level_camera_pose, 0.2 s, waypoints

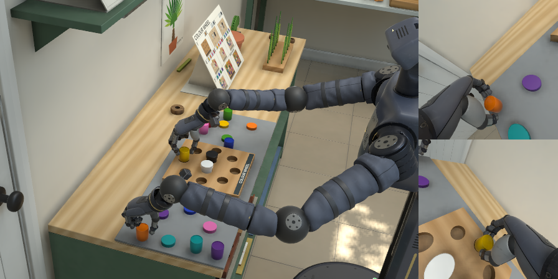R -16 1039 1480, 0 100 0, -100 0 -6, 31, tips 15 24 125, 24 69 126, 6 69 125, -10 42 58, -22 41 52. L -121 1058 1116, 0 100 1, 90 0 -45, 44, tips 15 -17 124, 24 -76 125, 6 -76 125, -10 -41 66, -22 -39 59. Base. Camera 1111, 4 55 83, 100 -7 0
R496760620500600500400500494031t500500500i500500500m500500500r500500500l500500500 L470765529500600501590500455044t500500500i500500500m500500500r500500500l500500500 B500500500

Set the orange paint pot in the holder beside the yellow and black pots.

R496764620501600500400501494014t502521495i498489497m500491497r500498502l501499503 L470765529501600500589500455045m499500500r500500499
